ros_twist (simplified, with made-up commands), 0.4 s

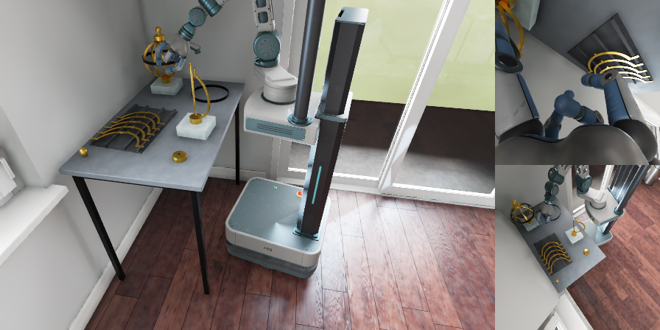R 590 24 974, 57 29 -77, -20 96 21, 84, tips 0 -126 136, 22 0 158, 0 -23 99, -22 0 158. Base. Camera -201 1130 1457, 26 -74 -62, -94 -34 2

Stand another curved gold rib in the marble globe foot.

twist: {linear: {x: 0.043, y: 0.109, z: -0.079}, angular: {x: -1.09, y: -0.30, z: 1.16}}
gripper: {position: 0.084}
thumb: {thumb_x: 0.000, thumb_y: 0.000, thumb_z: 0.000}
index: {index_x: 0.000, index_y: 0.000, index_z: 0.000}
middle: {middle_x: 0.000, middle_y: 0.000, middle_z: 0.000}
ring: {ring_x: 0.000, ring_y: 0.000, ring_z: 0.000}
cmd_vel: {linear: {x: 0.000, y: 0.000}, angular: {z: 0.000}}
